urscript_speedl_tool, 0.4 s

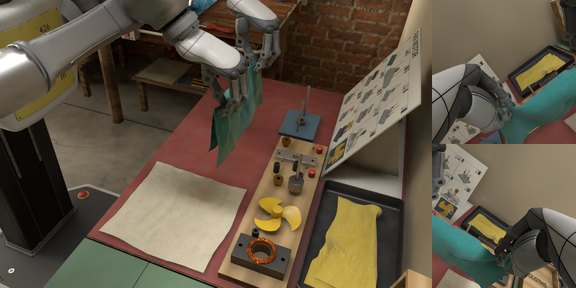R 19 389 600, 6 100 4, 93 -4 -36, 0, tips 18 49 132, 25 60 135, 6 57 134, -11 54 131. L 86 389 757, 1 100 -6, -89 4 45, 0, tips 19 -51 132, 28 -61 135, 7 -61 135, -11 -55 132. Base. Camera 677, 0 63 78, 100 -1 0

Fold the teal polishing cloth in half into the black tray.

speedl(in_tool([0.000, 0.003, 0.002, 0.00, 0.00, 0.00]), a=5) # right
rq_move(255) # right
set_thumb([0.000, 0.000, 0.000]) # right
set_index([0.000, 0.000, 0.000]) # right
set_middle([0.000, 0.000, 0.000]) # right
set_ring([0.000, 0.000, 0.000]) # right
speedl(in_tool([-0.001, -0.002, 0.004, 0.00, 0.00, 0.00]), a=5) # left
rq_move(255) # left
set_thumb([0.000, 0.000, 0.000]) # left
set_index([0.000, 0.000, 0.000]) # left
set_middle([0.000, 0.000, 0.000]) # left
set_ring([0.000, 0.000, 0.000]) # left
set_base([0.107, -0.091, 0.004])
